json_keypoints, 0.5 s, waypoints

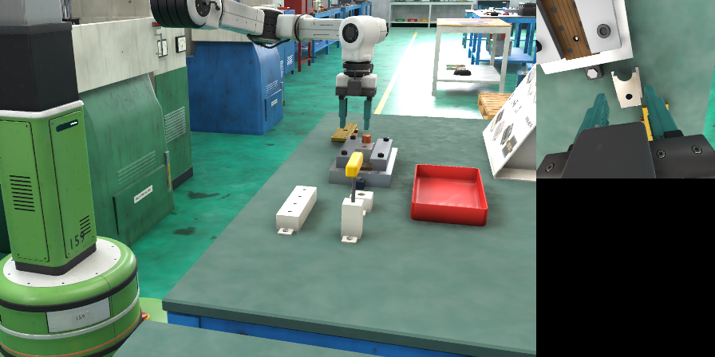R 701 190 75, 0 0 -100, -100 -2 0, 49. Base. Camera 911 -1238 398, -28 91 -31, 96 29 -1
{"arm": {"points": [701.4, 189.8, 195.3, 735.9, 190.3, 75.3, 667.0, 188.8, 75.3]}, "base": [0.0, 0.0, 0.000]}

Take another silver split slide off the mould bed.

{"arm": {"points": [729.9, 88.7, 232.7, 764.3, 89.1, 112.7, 695.5, 87.6, 112.7]}}
